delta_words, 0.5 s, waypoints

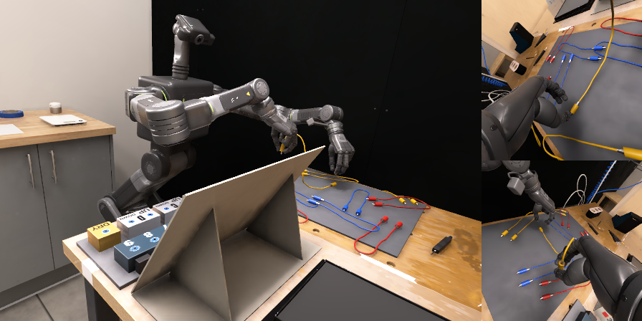R 167 263 964, 6 97 24, 98 -2 -19, 5, tips 16 35 124, 23 53 124, 6 57 126, -10 43 56, -22 42 51. L 398 356 1055, 3 100 1, -28 0 96, 22, tips 15 -27 125, 24 -64 126, 7 -65 125, -10 -42 57, -22 -41 52. Base. Camera 1292, 3 32 95, 100 -8 0

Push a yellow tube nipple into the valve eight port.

R right 40 up 70 tipnear 2 tipleft 1 close 5t500510497i499497499m500493497r500500500l500500500 L left 11 up 45 near 5 tipaway 3 ccw 8 tipright 9 open 12t500505500i500493499m500493500r500502507l501502506 B500500500
